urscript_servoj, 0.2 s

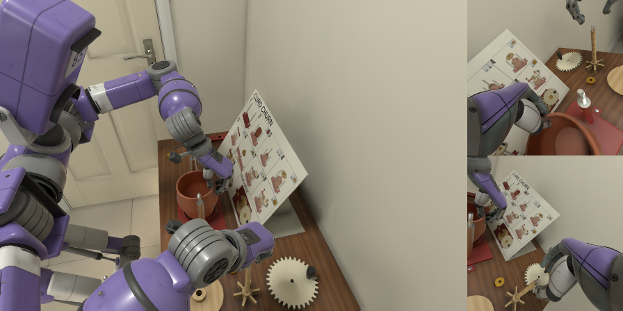R joints 131 79 -80 107 97 -66 -1, 519 -313 199, 5 3 -100, 86 50 6, 36, tips 15 21 124, 24 72 125, 6 72 125, -10 41 66. L joints 130 19 -88 107 73 -82 69, 485 -56 130, -17 6 -98, -93 33 18, 0, tips 16 -42 124, 22 -56 124, 5 -56 125, -12 -50 120. Torso joints 322. Base. Camera 431 -579 740, 15 72 -68, 98 -21 0
servoj([2.2812, 1.3768, -1.3884, 1.8680, 1.6972, -1.1504, -0.0177]) # right
rq_move(160) # right
set_thumb([0.015, 0.021, 0.124]) # right
set_index([0.024, 0.072, 0.125]) # right
set_middle([0.006, 0.072, 0.125]) # right
set_ring([-0.010, 0.041, 0.066]) # right
servoj([2.2776, 0.3339, -1.5337, 1.8615, 1.2691, -1.4380, 1.2072]) # left
rq_move(255) # left
set_thumb([0.016, -0.042, 0.124]) # left
set_index([0.022, -0.056, 0.124]) # left
set_middle([0.005, -0.056, 0.125]) # left
set_ring([-0.012, -0.050, 0.120]) # left
set_torso([0.322])
set_base([0.000, 0.000, 0.0000])

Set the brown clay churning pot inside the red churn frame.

servoj([2.2863, 1.3765, -1.3849, 1.8676, 1.6992, -1.1563, -0.0168]) # right
set_index([0.023, 0.071, 0.125]) # right
set_ring([-0.010, 0.040, 0.066]) # right
servoj([2.2889, 0.3289, -1.5380, 1.8515, 1.2856, -1.4417, 1.2002]) # left
set_thumb([0.020, -0.073, 0.107]) # left
set_index([0.020, -0.036, 0.114]) # left
set_middle([0.005, -0.049, 0.121]) # left
set_ring([-0.011, -0.047, 0.119]) # left
set_torso([0.320])
